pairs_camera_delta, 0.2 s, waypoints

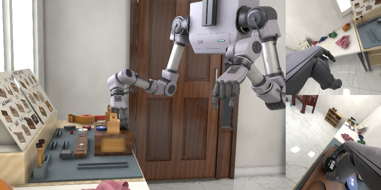R -98 138 1403, 0 99 12, 21 11 -97, 46, tips 15 15 124, 23 77 125, 5 76 125, -12 42 56, -28 39 51. L 282 33 1001, -2 99 11, 77 -5 63, 38, tips 15 -10 124, 24 -82 125, 5 -44 74, -11 -40 66, -27 -38 59. Base. Camera 438, 2 -99 -12

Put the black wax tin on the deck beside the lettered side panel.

R: position x=-1 y=+5 z=+1 rotation rx=+0.0 ry=+0.0 rz=+0.1 grip=-14 thumb thumb_x=+2 thumb_y=+22 thumb_z=-5 index index_x=-1 index_y=-12 index_z=-2 middle middle_x=+0 middle_y=-11 middle_z=-3 ring ring_x=+0 ring_y=+0 ring_z=+0 little little_x=+0 little_y=+0 little_z=+0 | L: position x=+0 y=+0 z=+0 grip=+1 thumb thumb_x=-1 thumb_y=+0 thumb_z=+0 index index_x=+0 index_y=+0 index_z=+0 middle middle_x=+0 middle_y=+0 middle_z=+0 ring ring_x=+0 ring_y=+0 ring_z=-1 little little_x=+0 little_y=+0 little_z=+0
